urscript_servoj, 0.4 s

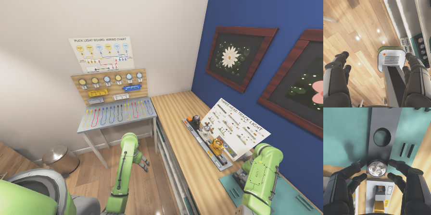R joints 28 -2 49 60 129 136 -29, 476 -406 67, 0 0 -100, -65 76 0, 52, tips 19 -34 147, 18 34 146, -18 33 146, -18 -34 146. L joints 8 -26 48 94 67 -156 148, 391 243 78, 0 0 -100, 0 -100 0, 126, tips 18 74 147, 18 -74 147, -18 -74 147, -18 74 147. Torso joints 775. Base. Camera 117 18 795, 77 17 -62, 22 -98 0
servoj([0.4842, -0.0275, 0.8479, 1.0457, 2.2511, 2.3710, -0.5060]) # right
rq_move(150) # right
set_thumb([0.019, -0.034, 0.147]) # right
set_index([0.018, 0.034, 0.146]) # right
set_middle([-0.018, 0.033, 0.146]) # right
set_ring([-0.018, -0.034, 0.146]) # right
servoj([0.1461, -0.4616, 0.8459, 1.6397, 1.1670, -2.7232, 2.5892]) # left
rq_move(0) # left
set_thumb([0.018, 0.074, 0.147]) # left
set_index([0.018, -0.074, 0.147]) # left
set_middle([-0.018, -0.074, 0.147]) # left
set_ring([-0.018, 0.074, 0.147]) # left
set_torso([0.775])
set_base([0.000, 0.000, 0.0000])

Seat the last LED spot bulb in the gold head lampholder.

rq_move(181) # right
set_thumb([0.019, -0.026, 0.146]) # right
set_index([0.018, 0.025, 0.146]) # right
set_middle([-0.018, 0.027, 0.146]) # right
set_ring([-0.018, -0.026, 0.147]) # right
set_base([0.000, 0.000, -0.0002])
